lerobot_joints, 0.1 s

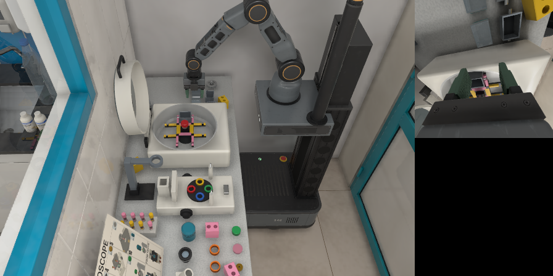R joints 0 26 114 0 39 90, 475 1 163, 1 0 -100, -100 0 -1, 56. Torso joints 557. Base. Camera 416 1229 1228, 0 -67 -75, -100 0 0
{"j1.pos": -0.2, "j2.pos": 26.0, "j3.pos": 114.2, "j4.pos": 0.1, "j5.pos": 39.3, "j6.pos": 90.1, "grip.pos": 60, "t1.pos": 556.8, "forward.pos": 0.0, "left.pos": 0.0, "turn_left.pos": 0.0}

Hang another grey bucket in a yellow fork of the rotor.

{"j1.pos": 8.0, "j2.pos": 24.3, "j3.pos": 120.0, "j4.pos": 0.1, "j5.pos": 35.6, "j6.pos": 83.3, "grip.pos": 60, "t1.pos": 556.8, "forward.pos": -0.1, "left.pos": 0.0, "turn_left.pos": 0.0}
